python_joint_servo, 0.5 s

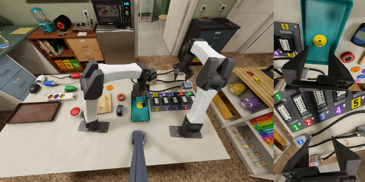R joints 0 27 70 84 89 2, 399 -297 127, -3 1 -100, 4 100 1, 75. L joints 55 23 89 68 91 55, 233 -4 71, 2 0 -100, 0 100 0, 65. Camera -87 4 636, 58 3 -81, 6 -100 0
right.servo_j([-0.002, 0.465, 1.229, 1.473, 1.556, 0.035])
right.gripper.move(0.075)
left.servo_j([0.956, 0.394, 1.546, 1.193, 1.584, 0.959])
left.gripper.move(0.065)

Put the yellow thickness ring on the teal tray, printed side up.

left.servo_j([0.956, 0.387, 1.426, 1.323, 1.584, 0.959])
